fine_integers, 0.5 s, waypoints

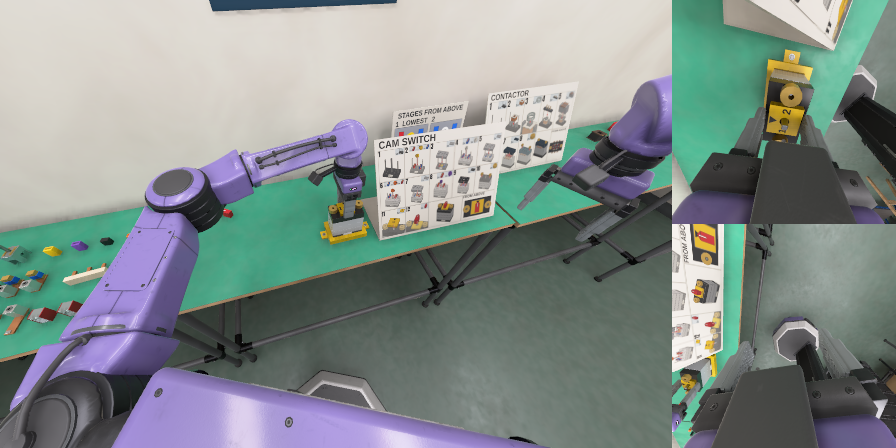R 480 -360 258, 0 0 -100, -64 -76 0, 94. L 578 60 116, -1 1 -100, -91 -42 0, 51. Base. Camera 126 13 587, 63 10 -77, 16 -99 0
48023,-36013,25773,29508,-10776,26,9400,57807,6003,11603,-26456,16817,208,5109,0,0,0

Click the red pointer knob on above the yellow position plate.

47997,-36025,25786,29510,-10777,28,9400,57444,7631,14844,-26962,16013,217,5110,1,0,1
